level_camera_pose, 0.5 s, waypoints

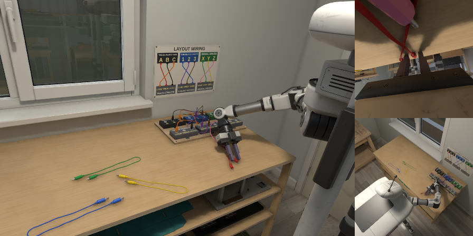R 310 600 920, 27 64 -72, 94 0 35, 24. Base. Camera 616, 3 41 91, 100 -7 0
R577650480527564428594500535024 B500500500

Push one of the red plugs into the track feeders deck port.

R577650480527564428594500535000
